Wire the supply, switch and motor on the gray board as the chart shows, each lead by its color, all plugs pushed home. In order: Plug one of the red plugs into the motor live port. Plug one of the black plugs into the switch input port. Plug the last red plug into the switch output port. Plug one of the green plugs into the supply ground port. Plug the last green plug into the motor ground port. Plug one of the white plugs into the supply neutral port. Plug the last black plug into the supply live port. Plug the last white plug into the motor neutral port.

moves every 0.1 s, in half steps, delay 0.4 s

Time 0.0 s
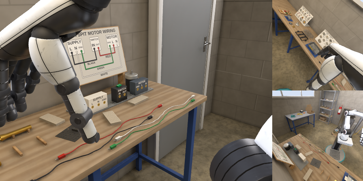C521 R462545328500600500406500534137t521485675i530648677m506649678r482650673l460647646e596500333

hold
Ri499500500m500498500
Ri497500500m500473498r500485502l500497502
Ri494500500m501437479r501441491l502469509
Ri493500499m502424446r502417458l509424494
Rm503446440r503431425l510415454
Rm502478458r502470436l506447436
Rm501495484l501487453
R499500502m500499491r501500492l500501479
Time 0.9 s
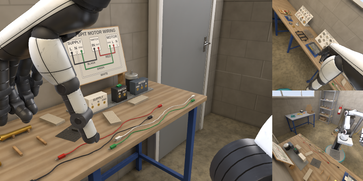C521 R462545328500600500406500534118t521484675i525648677m506599665r483606670l462625654e596500333

Rm500500494r501500497
Rl501501496 B500498499
Rl501501498 B501493497
B502485494
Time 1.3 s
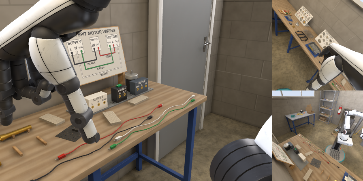C521 R462545328500600500406500534097t521484675i522643678m509562611r485557596l469554591e596500333

B504477491
B505470489
B505464486
B506457483
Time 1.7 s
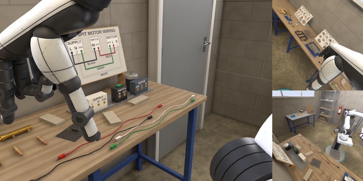C521 R463545330500600500406500535097t521484675i522643678m509562606r486557594l470555585e596500334

B507451481
B507446479
B507442477
B508437475
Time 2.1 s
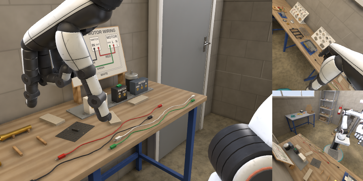C521 R466545348500600500408500538097t521484675i522643678m509562606r486557594l470555585e599500345

B509434474
B509431472
B509430472
B509428472
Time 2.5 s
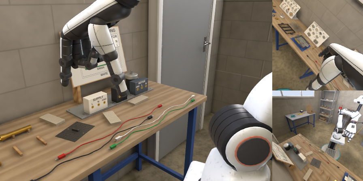C521 R474545378500600500410500544097t521484675i522643678m509562606r486557594l470555585e606500365

B509429472
B509429472
B509430473
B509432474
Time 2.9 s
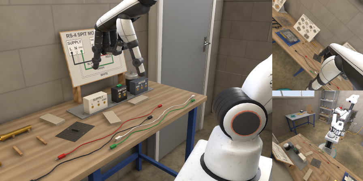C521 R486545414500600500414500552097t521484675i522643678m509562606r486557594l470555585e616500390

B509437475
B508441476
B507444478
B507449480
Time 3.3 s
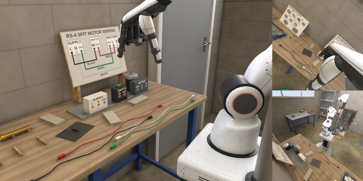C521 R502545450500600500419500559097t521484675i522643678m509562606r486557594l470555585e630500416

B506456482
B505462485
R500500497 B505468487
B504475490
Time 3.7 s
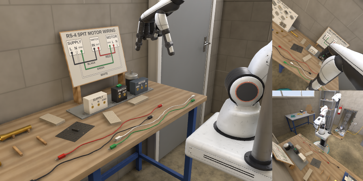C521 R517545479500600500423500564097t521484675i522643678m509562606r486557594l470555585e642500436

B502483493
B501490496
hold
hold
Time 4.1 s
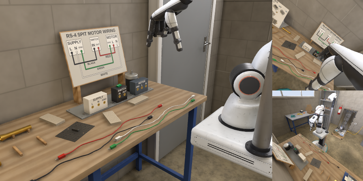C521 R527545496500600500426500567097t521484675i522643678m509562606r486557594l470555585e652500449

hold
hold
hold
R502502501
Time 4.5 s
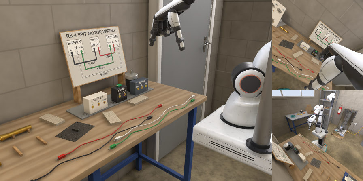C521 R530545500500600500427500568097t521484675i522643678m509562606r486557594l470555585e655500452

R500512500e500512500
R500524500e500524500
R500526503e500528500
R500512503e498516499
hold
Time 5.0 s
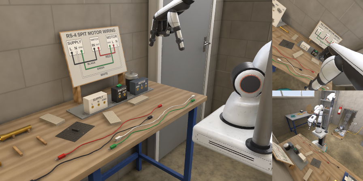C521 R530546500500600500427500568097t521484675i522643678m509562606r486557594l470555585e655500452

hold
hold
hold
R500504506499510502500t500504501i500497500
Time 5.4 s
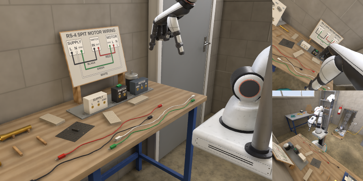C521 R530550500500600500427500568097t521484675i522643678m509562606r486557594l470555585e654505452

R499508510497520503500t500510501i500492500
R499512513497528503500t500514501i500492499
R500514516497534503500t500513500i500494498
R500514518497538503500t500512500i500492499
R498514517499538504500t500513500i500488500
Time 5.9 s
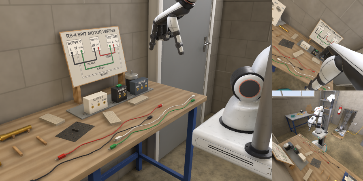C521 R530550500500600500429500570095t521485675i522641678m509562606r486557594l470555585e654505453

R498514517499538504500t500513500i500486500
R500516516497536503500t500512500i500487499
R498514517499536504500t500510499i499487491
R498514517500536503500t500509494i500487484
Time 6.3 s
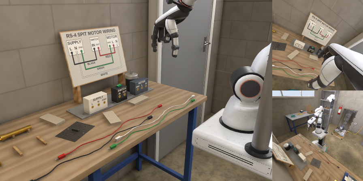C521 R529553503497600497448501585072t522502676i522630678m509562606r486557594l470555585e653503456

R500514516500536503500t500510486i502489481
R500516516499538504500t500508484i502490488
R500514516500538506500t500503492i502490495
R498514517502536504500t501505491i501494499
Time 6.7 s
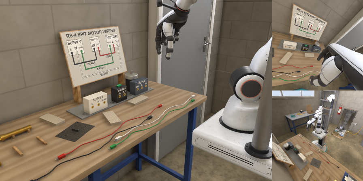C521 R529556506492600497474500597047t522518676i522611675m509562606r486557594l470555585e649501459

R500514516500536503500t502510494i501495500
R500516516500536503500t502511495i500495500
R500516516502536504500t501508498i500496500
R498516514502538504500
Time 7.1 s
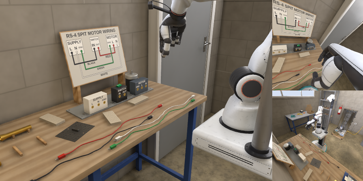C521 R528559510487599500503500600029t522529661i524596657m509562606r486557594l470555585e643498461

R498514514503538503500
R500514516503536503500
R500516516502536504500
R500516516502538504500t500501501
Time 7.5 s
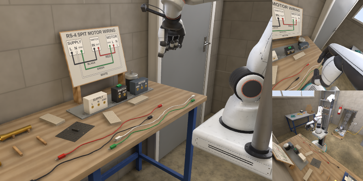C521 R528562513484599504530501596015t524540655i525590657m509561606r486557594l470555585e635495462

R498514514503536503500
R498514514503536503500t500502500
R498514514505538504500t500499499i500498499m500501500l500500499
R498516514503538503500t501502499i501495499m500500497r500500497l500500498
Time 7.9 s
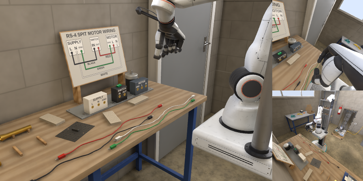C521 R528566517483598511555500583013t524541654i525590657m509561606r486557594l470555585e626492464

R498516514504536501500t501500500i500499500m500501500r499500500l500500499
R498516514504536501500t500503499i500498499m500500499r500500499l500500499
R498514514504536501500t500501500i500502500m500500502r500500501l500500501
R498514517506538502500
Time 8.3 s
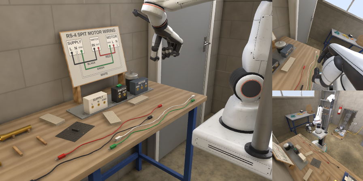C521 R527569520484597518577500564012t524543654i525590656m509561606r486557594l470555585e615491465

R497514516506536502500i500501501
R498516514504536501500
R498514514504536501500l501500500
R497514516504538501500
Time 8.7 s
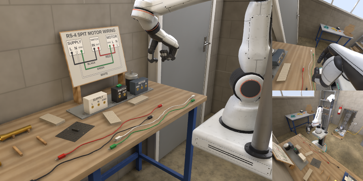C521 R527572523489596525591500541009t524545654i525588656m509562604r486557593l469555584e604490467

R497514516504536501500
R498516517506536500500
R498514517506536500500
R497514516506536500500
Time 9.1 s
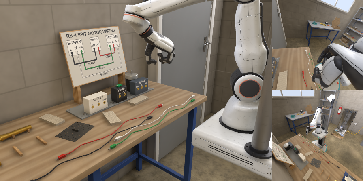C521 R526575527496595531599500514010t524545654i525589657m509561606r486557593l469555585e593492471

R497514516506536500500
R497516516506536500500
R498514517503536500500
R498514517503536500500
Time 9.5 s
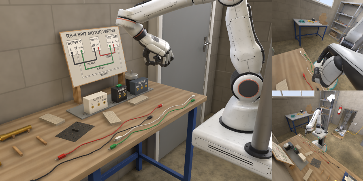C521 R525578530506594535599499485010t524545654i525589657m509561606r486557593l470555585e583495475

R498514517504536498500
R498514517504536498500
R498510514504528498500
R502508510503520500500
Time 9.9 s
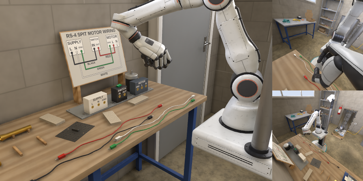C521 R525582534517592535591499458010t524545654i525589657m509561606r486557593l470555585e574499481

R502504504502510501500
R502498501500504500500
R503498500500500500500
hold
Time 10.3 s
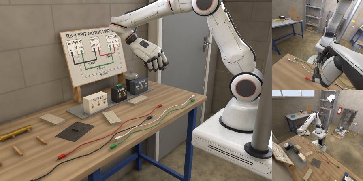C521 R524585537527591532577499436010t524545654i525589657m509561606r486557593l470555585e567503488

hold
hold
hold
R504496498
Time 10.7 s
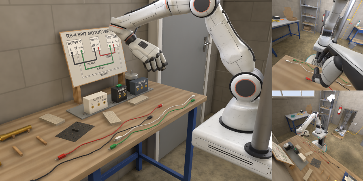C521 R524585538529590531574499432010t524545654i525589657m509561606r486557593l470555585e566504490

hold
hold
hold
R503502500
R503508500e500510500
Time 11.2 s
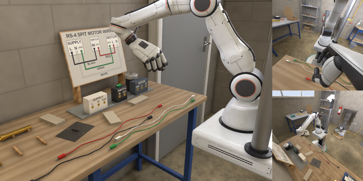C521 R525585538529590531574500433010t524545654i525589657m509561606r486557593l470555585e566504489

R503520500e500522500
R503532500e501534498
R503542500e500540500
R504550498e499542502
R504546498e500540500
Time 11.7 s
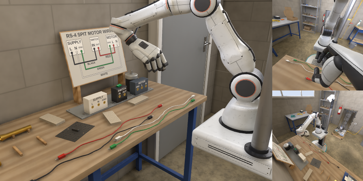C521 R525586538529590531574500433010t524545654i525589657m509561606r486557593l470555585e566505489

R503540500e500540500
R503536500e500540500
R503540500e500542500
R503540500e500542500
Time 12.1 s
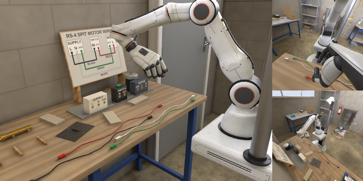C521 R525595538529590531574499433010t524545654i525589657m509561606r486557593l470555585e566513489

R503540500e500542500
R503540500e500542500
R503538500e500542500
R503538500e500540500
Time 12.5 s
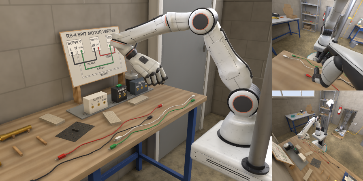C521 R525604538529590531574499433010t524545654i525589657m509561606r486557593l470555585e566522489

R503538500e500540500
R503538500e500540500
R503538500e500540500
R503538500e500540500
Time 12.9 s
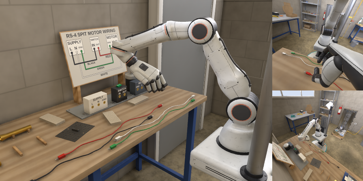C521 R525613538529590531574499433010t524545654i525589657m509561606r486557593l470555585e566531489

R503538500e500540500
R501538498e500540500
R501532498e501540498
R503522500e504536498
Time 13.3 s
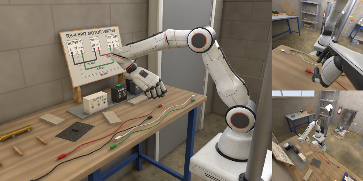C521 R525622538529590531574500433010t524545654i525589657m509561606r486557593l470555585e566540489

R503510500
hold
hold
hold
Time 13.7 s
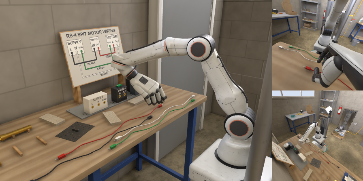C521 R525630538529590531574499433010t524545654i525589657m509561606r486557593l470555585e566548489

hold
R514512515
R523526528500502500500
R528532535499504502500
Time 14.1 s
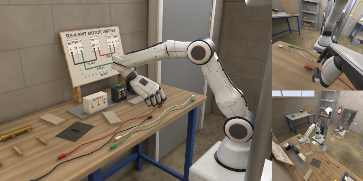C521 R525632538529590531574500433010t524545654i525589657m509561606r486557593l470555585e566551489

R525530530
R518526522502502501500
R512520511
R506520502
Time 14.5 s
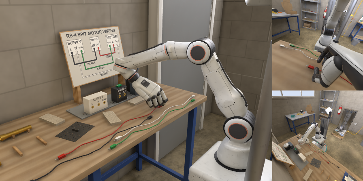C521 R528636542530590531573499432010t524545654i525589657m509561606r486557593l470555585e567551491

R504518501
R502510501
Ri499500501
Rt499500501
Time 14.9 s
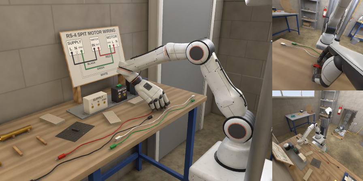C521 R531641546530590531572500431010t524545654i525589657m509561606r486557593l470555585e567552493

hold
Rt499499502
R503504500i499501502
R503502500t500501501i500499501
Rt500504501i501496501
hold
R502502501t499504500i500495500
